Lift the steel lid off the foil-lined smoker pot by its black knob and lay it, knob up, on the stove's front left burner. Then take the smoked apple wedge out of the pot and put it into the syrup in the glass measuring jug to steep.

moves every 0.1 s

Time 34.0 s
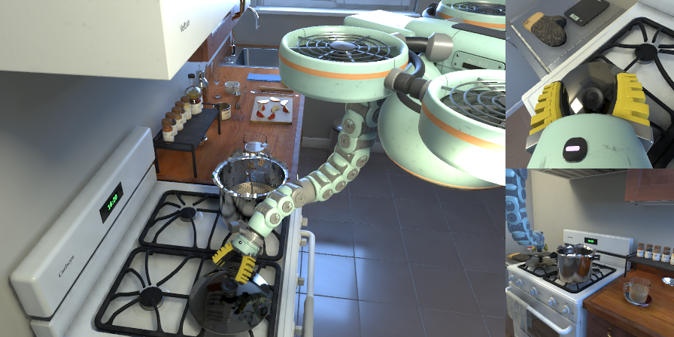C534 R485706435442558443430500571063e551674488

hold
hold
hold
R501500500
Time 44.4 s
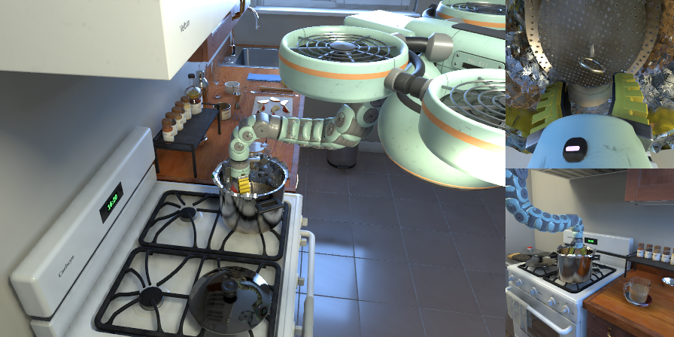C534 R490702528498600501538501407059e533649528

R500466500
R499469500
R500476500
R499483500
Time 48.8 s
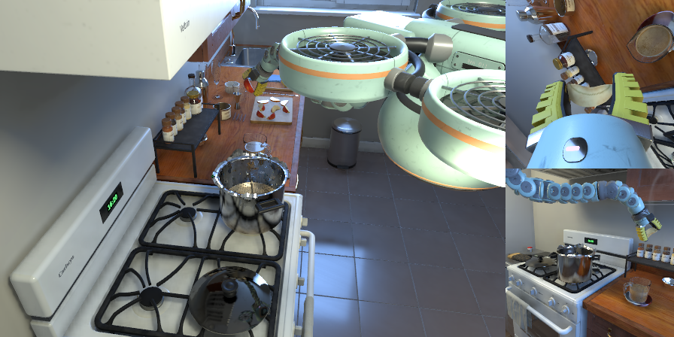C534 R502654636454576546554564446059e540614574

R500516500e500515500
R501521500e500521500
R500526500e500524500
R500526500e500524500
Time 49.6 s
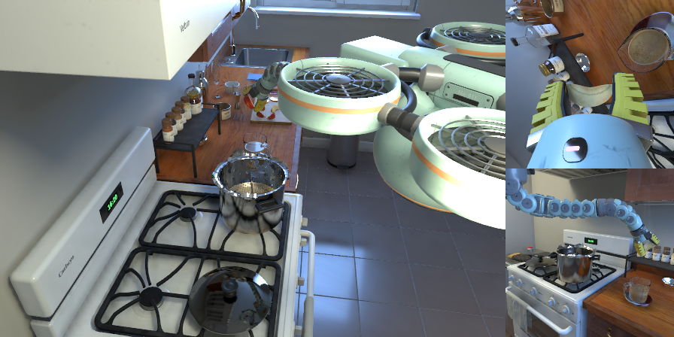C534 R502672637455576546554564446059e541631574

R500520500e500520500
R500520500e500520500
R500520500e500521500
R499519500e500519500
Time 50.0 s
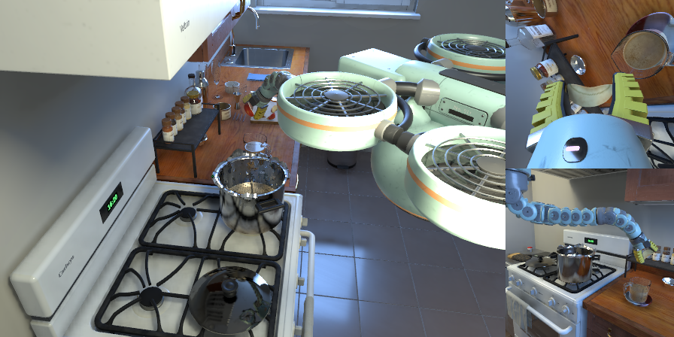C534 R502681636455577546554564446059e541639574

R500519500e499519500
R500521500e500521500
R500519500e500519500
R500519500e500520500
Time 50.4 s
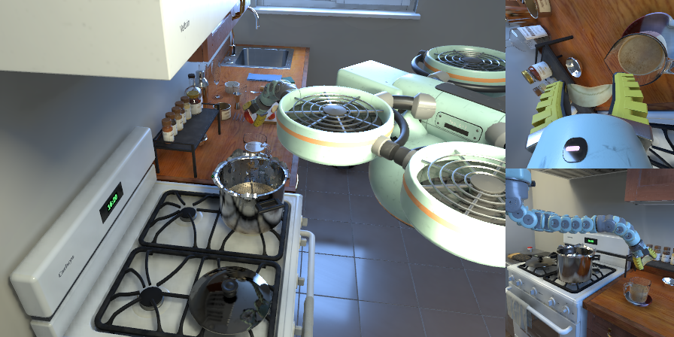C534 R502689637455576546554564446059e541648574

R500518500e500519500
R500518500e500518500
R500517501e500518500
R500517500e500519500
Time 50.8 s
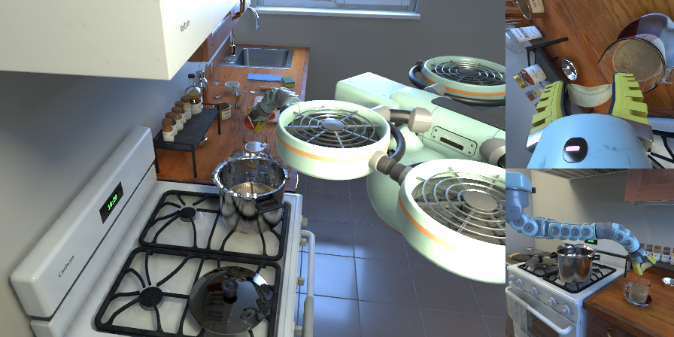C534 R502697637455577546554564446059e541656574

R500513499e500516499
R500506500e500509500
hold
hold
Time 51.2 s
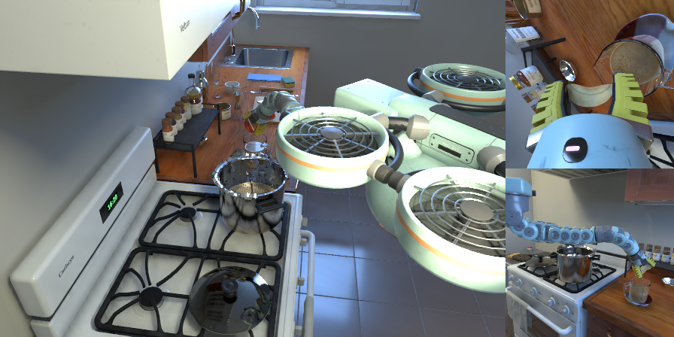C534 R502699637455576546554564446059e541660574

hold
hold
R502510498
R504519497
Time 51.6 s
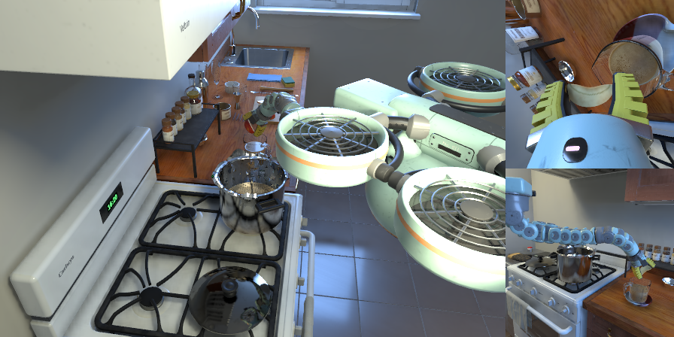C534 R502700636455577546554564446059e541661574

R504523498
R502519500
R501514501
R500512500500500500510
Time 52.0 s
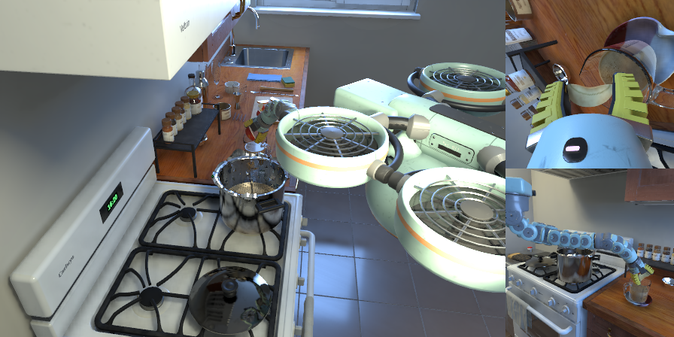C534 R503709636455577546554564446059e542666573

R500507500500500500507
hold
R500500500
hold
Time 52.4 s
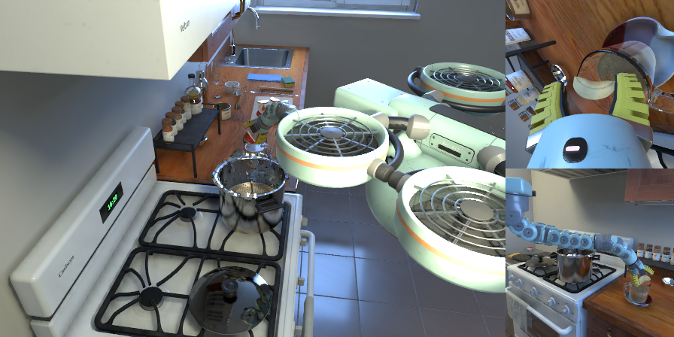C534 R503710636455576546554564446066e542667573

hold
hold
hold
hold
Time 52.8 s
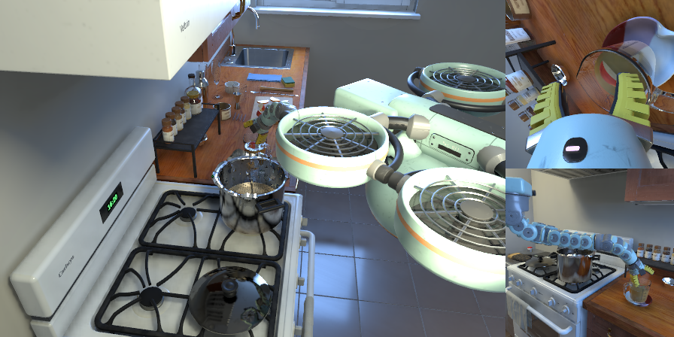C534 R503710636455577546554564446066e542667573

hold
R501501501
hold
hold
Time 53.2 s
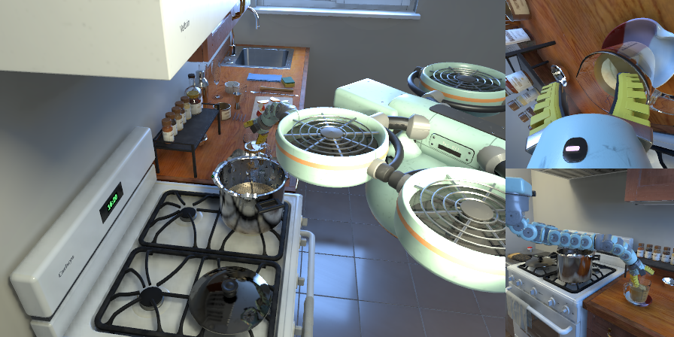C534 R504710636455577546554564446066e542667574

hold
hold
R499490500
R499479500
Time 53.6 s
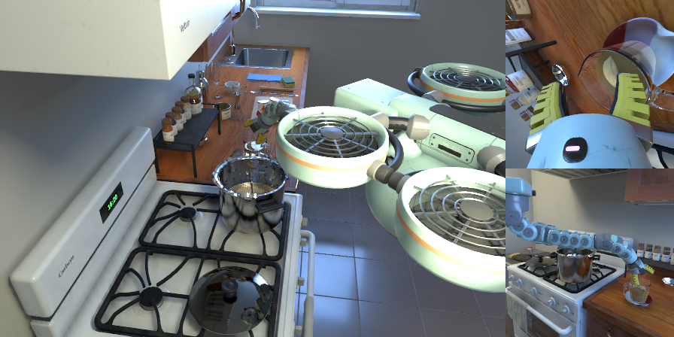C534 R504709636455577546554564446066e542666573

R502470497
R506468493499500500504
R510465490
R511464489500500500506
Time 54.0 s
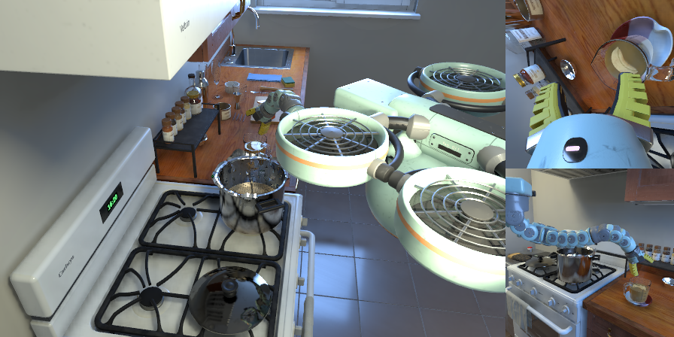C534 R506696633455576546554564446069e543663571

R510471489
R508481491
R504490495
hold
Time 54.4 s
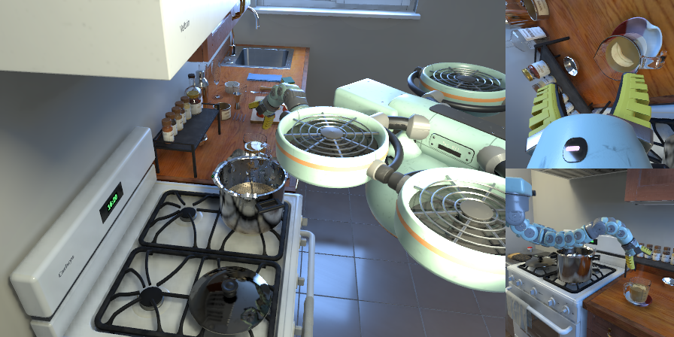C534 R509686630455576546554564446073e547661569

hold
hold
hold
hold
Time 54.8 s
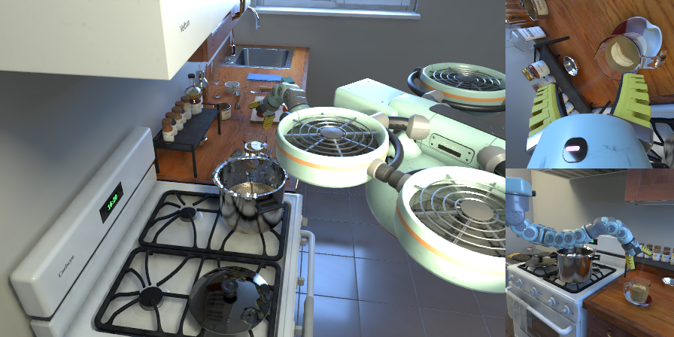C534 R509686630455577546554564446073e547661569

hold
hold
hold
hold
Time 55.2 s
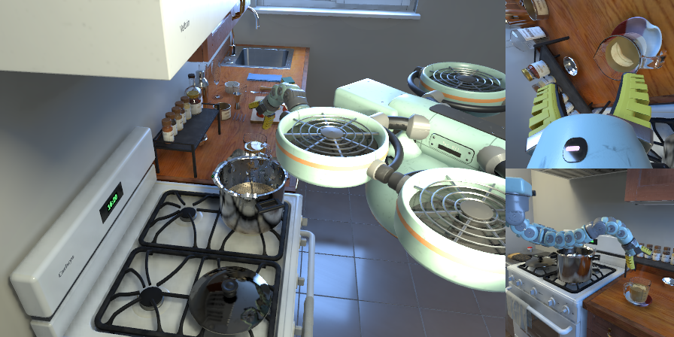C534 R509687630455577546554564446073e547661569

hold
hold
hold
hold
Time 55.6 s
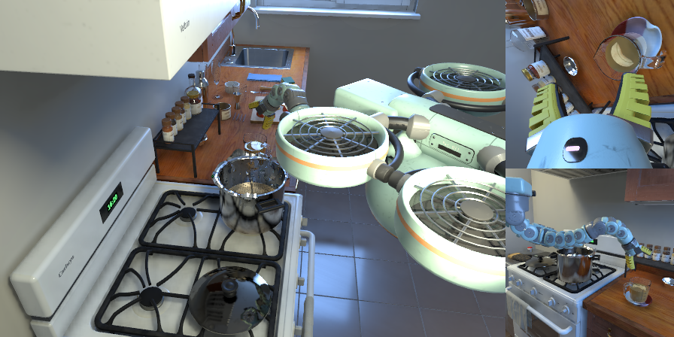C534 R509686630455577546554564446073e547661569

hold
hold
hold
hold
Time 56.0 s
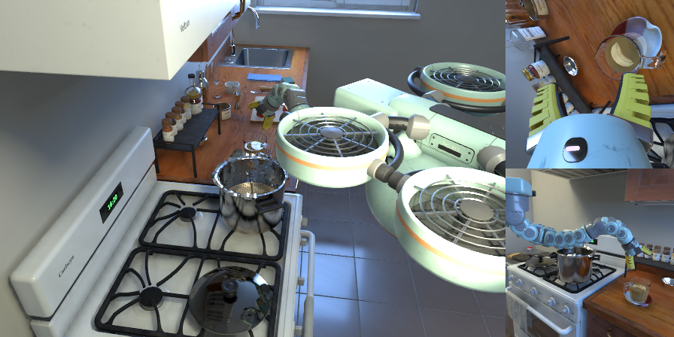C534 R509687630455577546554564446073e547661569

done
